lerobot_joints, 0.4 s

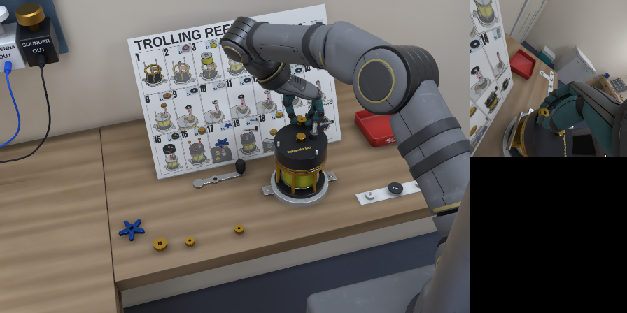R joints -5 55 29 60 -48 100 143, 533 75 964, 0 0 -100, -34 -94 0, 12, tips 13 26 104, 20 50 105, 5 51 105. Torso joints 578. Base. Camera -220 350 1658, 70 -13 -70, -23 -97 -6
{"j1.pos": -4.7, "j2.pos": 55.1, "j3.pos": 28.8, "j4.pos": 59.5, "j5.pos": -47.5, "j6.pos": 100.1, "j7.pos": 142.5, "grip.pos": 15, "thumb_x.pos": 12.7, "thumb_y.pos": 26.2, "thumb_z.pos": 104.2, "index_x.pos": 20.2, "index_y.pos": 50.1, "index_z.pos": 105.1, "middle_x.pos": 5.5, "middle_y.pos": 51.4, "middle_z.pos": 104.8, "t1.pos": 578.0, "forward.pos": 0.0, "left.pos": 0.0, "turn_left.pos": 0.0}

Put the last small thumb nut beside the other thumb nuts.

{"j1.pos": -1.0, "j2.pos": 44.5, "j3.pos": 30.8, "j4.pos": 79.1, "j5.pos": -55.9, "j6.pos": 83.9, "j7.pos": 128.2, "grip.pos": 0, "thumb_x.pos": 14.5, "thumb_y.pos": 42.0, "thumb_z.pos": 99.3, "index_x.pos": 18.2, "index_y.pos": 42.2, "index_z.pos": 103.2, "middle_x.pos": 4.6, "middle_y.pos": 46.6, "middle_z.pos": 102.2, "t1.pos": 578.1, "forward.pos": 0.1, "left.pos": -0.1, "turn_left.pos": 0.0}
